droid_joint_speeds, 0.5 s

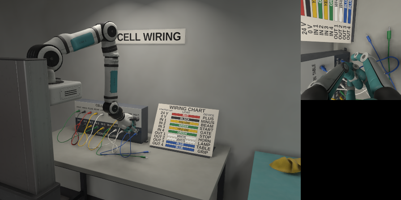R joints 17 62 120 2 -49 -143, 567 -161 148, 68 -23 -70, -34 74 -58, 21, tips 0 28 98, 13 -4 146, -7 -11 122, -8 11 147, -26 -8 109. Torso joints 953. Base. Camera -722 -874 643, 89 42 -20, 43 -90 1

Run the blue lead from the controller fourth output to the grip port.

[0.02, 0.48, -0.33, 0.18, -0.12, 0.04, 0.86, 0.000, 0.000, 0.000, 0.000, 0.000, 0.000, 0.000, 0.000, 0.000, 0.000, 0.000, 0.000, 0.000, 0.000, 0.000, 0.000, 0.000, 0.000, 0.000]
